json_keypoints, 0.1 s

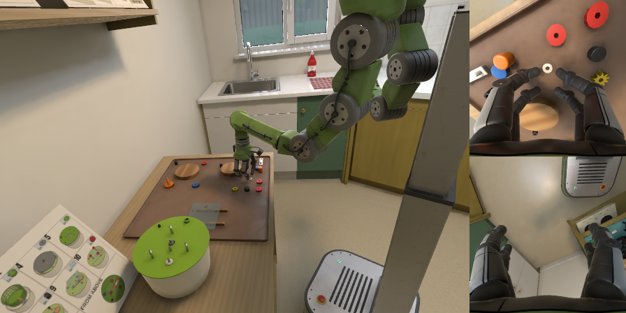R 251 -385 137, 0 0 -100, 0 100 0, 126, tips 18 -74 147, 18 74 147, -18 74 147, -18 -74 147. L 513 137 29, 0 0 -100, -9 100 0, 23, tips 18 19 147, 18 -19 147, -18 -19 147, -18 19 147. Base. Camera -73 861 647, 58 -65 -49, -79 -61 -12
{"right": {"points": [251.1, -384.8, 257.2, 251.0, -457.7, 137.1, 251.0, -311.6, 137.3], "thumb": [18.4, -73.9, 146.7], "index": [18.4, 73.7, 146.7], "middle": [-18.4, 73.7, 146.7], "ring": [-18.4, -73.7, 146.7]}, "left": {"points": [513.4, 137.4, 149.4, 511.4, 158.7, 29.4, 515.2, 116.1, 29.4], "thumb": [18.3, 19.4, 146.9], "index": [18.4, -19.4, 146.8], "middle": [-18.4, -19.2, 146.8], "ring": [-18.4, 19.3, 146.7]}, "base": [0.0, 0.0, 0.000]}

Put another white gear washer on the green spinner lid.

{"right": {"points": [250.9, -384.8, 257.3, 251.0, -457.9, 137.3, 251.0, -311.8, 137.2], "index": [18.4, 73.6, 146.7], "middle": [-18.4, 73.6, 146.7], "ring": [-18.4, -73.6, 146.7]}, "left": {"points": [512.3, 137.6, 140.8, 510.4, 159.0, 20.8, 514.2, 116.3, 20.8], "thumb": [18.3, 20.0, 146.8], "index": [18.4, -19.1, 146.7], "middle": [-18.4, -20.0, 146.8], "ring": [-18.4, 19.8, 146.7]}, "base": [0.0, 0.1, 0.000]}
